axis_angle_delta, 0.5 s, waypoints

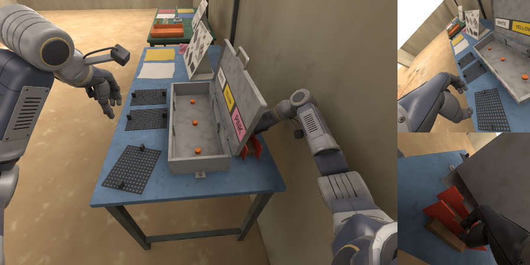R 616 -319 67, 34 -1 -94, 5 100 0, 0, tips 14 39 124, 22 52 126, 5 53 125, -10 40 60, -21 40 54. L 532 166 323, 0 0 -100, -100 0 0, 40, tips 15 -19 125, 24 -74 126, 6 -74 125, -10 -40 66, -21 -39 60. Base. Head -8 45. Camera 115 -12 617, 70 -10 -71, -14 -99 0

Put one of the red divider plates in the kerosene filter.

right position: 0.0 0.0 1.6; rotation: -0.97 -0.18 -0.18 0.6; thumb: 0.4 2.2 -0.9; index: -0.2 -1.3 -0.5; middle: 0.0 -0.9 -0.5; ring: -0.1 0.2 -0.4; little: 0.0 0.1 -0.2
left position: 0.0 0.1 0.0; rotation: -0.64 -0.77 -0.01 0.8; gripper: 4.0; thumb: 0.0 0.1 0.0; little: 0.0 0.0 -0.1
base: 0.0 0.0 0.0
head: 0.1 0.0
